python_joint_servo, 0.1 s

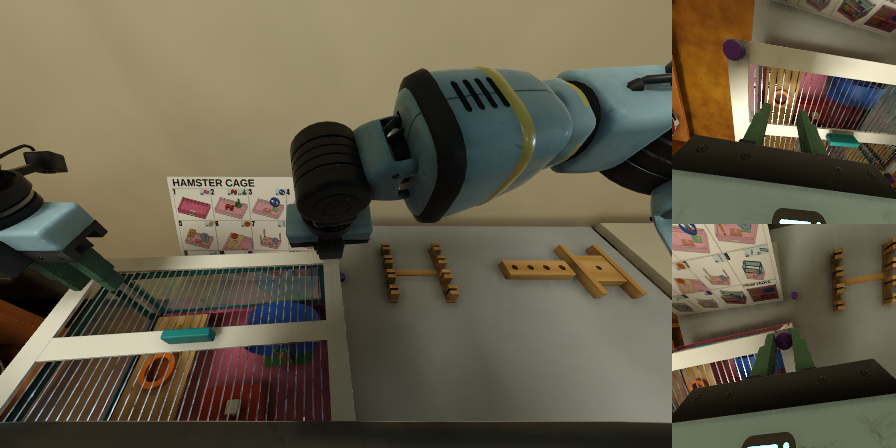R joints 133 13 -98 113 86 -81 96, 430 13 1041, 34 3 -94, 8 -100 0, 22. L joints 121 75 -74 132 108 -106 59, 338 330 1082, 0 0 -100, 0 -100 0, 38. Torso joints 439. Base. Head 0 45. Camera 177 0 1353, 71 0 -71, 0 -100 0
right.servo_j([2.314, 0.230, -1.708, 1.970, 1.504, -1.413, 1.669])
right.gripper.move(0.022)
left.servo_j([2.106, 1.313, -1.292, 2.301, 1.877, -1.852, 1.032])
left.gripper.move(0.038)
torso.move(0.439)
base.move(0.000, 0.000, 0.000)
head.move(0.001, 0.787)

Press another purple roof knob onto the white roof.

right.servo_j([2.305, 0.228, -1.717, 1.963, 1.492, -1.407, 1.666])
right.gripper.move(0.001)
head.move(-0.001, 0.787)
